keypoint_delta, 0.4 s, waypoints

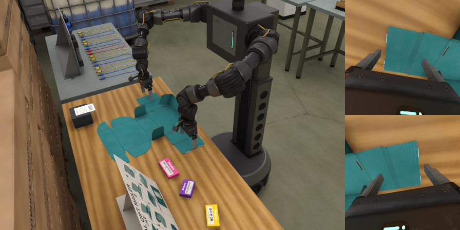R -236 1076 1584, 3 100 -6, -49 7 87, 110. L 5 1077 1151, -3 100 6, -49 -7 87, 110. Base. Camera 1117, -4 62 78, 100 7 0

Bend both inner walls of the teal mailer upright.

R499522495499500500501499501 L499521499 B500500500
